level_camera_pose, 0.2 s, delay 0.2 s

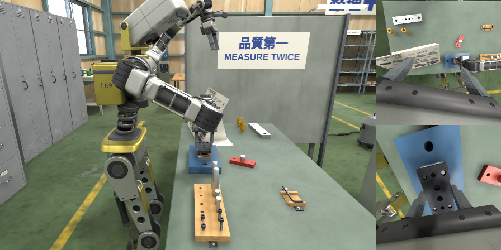R 76 427 1040, 0 100 0, 100 0 -1, 58. L 136 -10 1255, 28 96 -8, -28 0 -96, 110. Base. Camera 509, 0 30 95, 100 0 0
R519607510500600500600500499058 L534497564528596492472500404110 B500500500

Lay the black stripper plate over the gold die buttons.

R519609510500600500600500499048
